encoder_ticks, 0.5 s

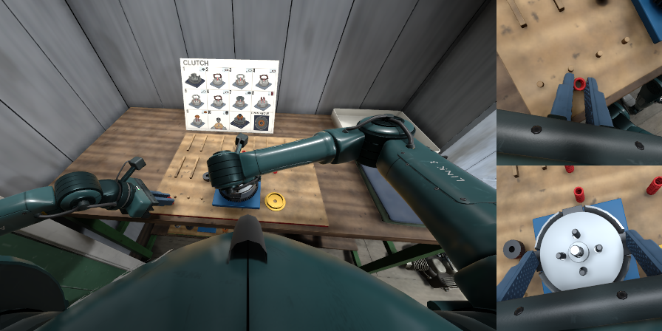R joints 79 8 -98 110 -136 96 107, 424 33 83, 57 -4 -82, -7 -100 0, 110. L joints 9 81 -35 132 -117 44 6, 365 249 44, 39 -39 -84, -69 -72 1, 15. Torso joints 369. Base. Head 0 49. Camera 108 0 495, 66 0 -75, 0 -100 0
2949,2141,937,3298,498,3137,3265,110,2154,2974,1651,3553,721,2552,2115,15,369,0,0,2048,2047,2603

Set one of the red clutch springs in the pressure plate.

2989,2267,987,3346,552,3112,3177,110,2292,2868,1672,3545,857,2734,1961,10,369,0,0,2048,2048,2603
